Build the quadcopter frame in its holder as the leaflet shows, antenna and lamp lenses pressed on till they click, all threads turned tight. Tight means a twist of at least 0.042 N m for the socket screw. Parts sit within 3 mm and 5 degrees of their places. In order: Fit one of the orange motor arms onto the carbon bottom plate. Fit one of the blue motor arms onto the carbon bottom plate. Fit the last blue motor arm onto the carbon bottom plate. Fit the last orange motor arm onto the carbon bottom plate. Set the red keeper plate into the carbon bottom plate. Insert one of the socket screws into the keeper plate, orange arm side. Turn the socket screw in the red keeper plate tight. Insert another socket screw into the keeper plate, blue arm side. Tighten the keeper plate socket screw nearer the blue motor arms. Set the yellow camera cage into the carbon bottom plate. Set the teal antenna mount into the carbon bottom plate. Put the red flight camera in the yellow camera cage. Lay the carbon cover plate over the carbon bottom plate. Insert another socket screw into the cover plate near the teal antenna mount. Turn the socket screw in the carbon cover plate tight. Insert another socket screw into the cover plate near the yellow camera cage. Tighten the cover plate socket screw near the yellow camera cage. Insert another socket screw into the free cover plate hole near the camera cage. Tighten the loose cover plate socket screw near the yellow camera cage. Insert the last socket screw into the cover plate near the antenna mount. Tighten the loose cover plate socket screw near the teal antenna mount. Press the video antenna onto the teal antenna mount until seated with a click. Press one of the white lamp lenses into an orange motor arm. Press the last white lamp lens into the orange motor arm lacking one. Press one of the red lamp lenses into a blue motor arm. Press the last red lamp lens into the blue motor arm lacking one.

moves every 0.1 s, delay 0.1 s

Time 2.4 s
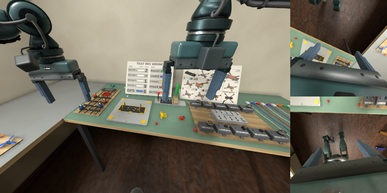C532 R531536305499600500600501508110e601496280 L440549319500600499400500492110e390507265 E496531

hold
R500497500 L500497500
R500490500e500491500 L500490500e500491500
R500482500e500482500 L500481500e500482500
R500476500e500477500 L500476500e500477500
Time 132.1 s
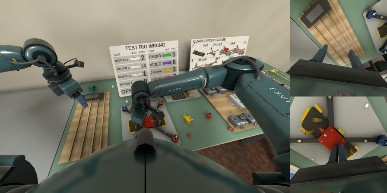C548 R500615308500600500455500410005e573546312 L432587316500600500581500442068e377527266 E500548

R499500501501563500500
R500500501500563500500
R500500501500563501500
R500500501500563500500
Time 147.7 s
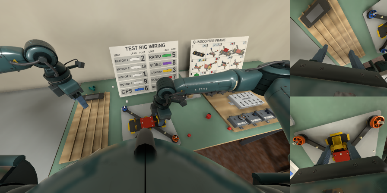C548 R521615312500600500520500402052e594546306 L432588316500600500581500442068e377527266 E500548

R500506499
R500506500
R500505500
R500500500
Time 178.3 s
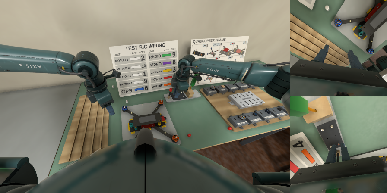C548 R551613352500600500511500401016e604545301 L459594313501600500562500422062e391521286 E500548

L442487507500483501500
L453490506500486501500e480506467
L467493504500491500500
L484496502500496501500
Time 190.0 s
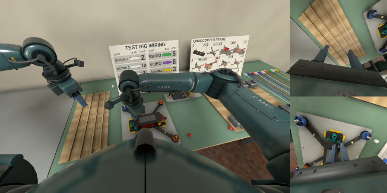C548 R491607311500600500430500572012e566556312 L432587316500600500581501442062e377525266 E500548

R500500501500437500500
R500500500500436500500
R500499500501437500500
R500500499501438500500
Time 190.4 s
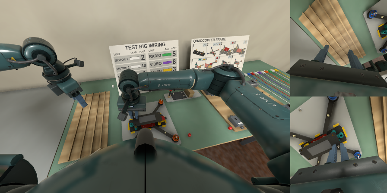C548 R491606311500600500400500491012e566552312 L432587316500600500581501442062e377525266 E500548

R500500500500437500500
R500500500500437500500
R500500500500438500500
R500500500500437500500
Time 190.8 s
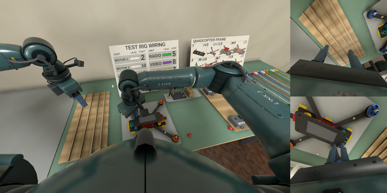C548 R491606311500600500444500417012e566550313 L432587316500600500581501442062e377525266 E500548

R500500500500436500500
R500500500500438500500
R500500500500437500500
R500500500500438500500
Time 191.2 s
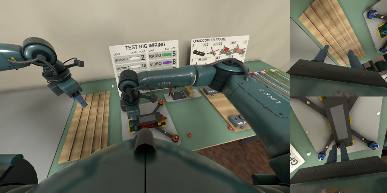C548 R491606311500600500530500405012e565548313 L432587316500600500581501442062e377525266 E500548

R500500500500437500500
R500500500500438500500
R500500500500437500500
R500500500500437500500
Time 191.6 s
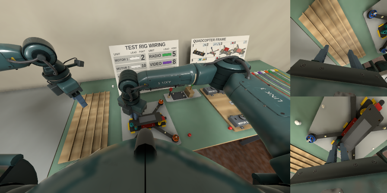C548 R491606311500600500593500464012e565546313 L432587316500600500581501442062e377525266 E500548

R500500500500437500500
R500500500500437500500
R500500500500438500500
R500500500500438500500
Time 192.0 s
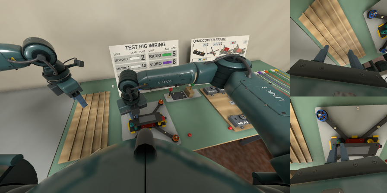C548 R491606311500600500587500550012e565545313 L432587316500600500581501442062e377525266 E500548

R500500500500437500500
R500500500500445500488
R500500500500487500500
R500500500500532500500
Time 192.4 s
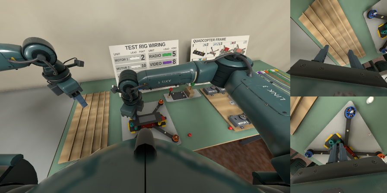C548 R491606311500600500525500597006e565544313 L432587316500600500581501442062e377525266 E500548

R500500500500558500500
R500500500500563500500
R500500500500563500500
R500500500500563500500
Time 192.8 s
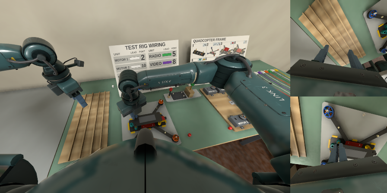C548 R491607311500600500586500550005e565545313 L432587316500600500581501442062e377525266 E500548

R500500500500563500500
R500500500500563500500
R499500500500562500500
R499500500500562500500
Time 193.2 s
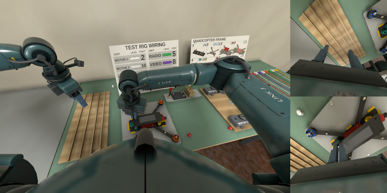C548 R491607311500600500593500464005e565546313 L432587316500600500581501442062e377525266 E500548

R499500500500564500500
R500500500500564501500
R499500500500564501500
R499500500500562500500
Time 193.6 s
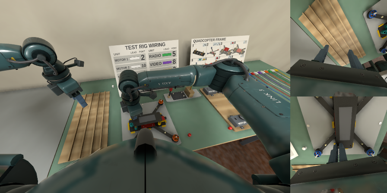C548 R491607311500600500529500404005e566548313 L432587316500600500581501442062e377525266 E500548

R499500500500562500500
R499500500500563500500
R499500500500563500500
R499500500500564501500
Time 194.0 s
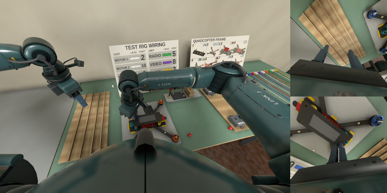C548 R491607311500600500444500417005e565550313 L432587316500600500581501442062e377525266 E500548

R499500501500563501500e501501500
R499500501500562500500
R499500501500562500500
R499500501500562500500
